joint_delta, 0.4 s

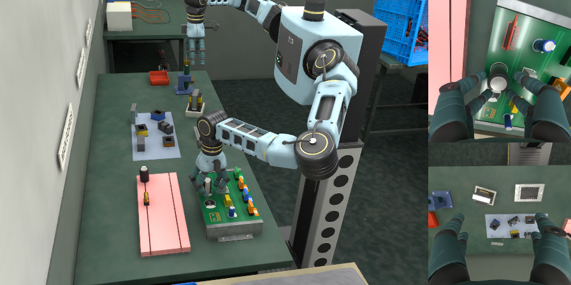R joints 116 85 -104 127 -81 98 133, 360 -322 278, 0 0 -100, 0 100 0, 112, tips 19 -66 131, 19 66 131, -19 66 131, -19 -66 131. L joints 43 58 -65 116 -119 86 -112, 394 223 65, 0 1 -100, -97 -24 -1, 43, tips 18 29 131, 19 -30 131, -19 -20 131, -19 19 131. Torso joints 745. Base. Camera 596 1181 826, -18 -83 -52, -98 19 4

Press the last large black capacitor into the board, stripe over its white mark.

L500500500500500500500495t500498500i500502500m500494500r500508499 B500500500
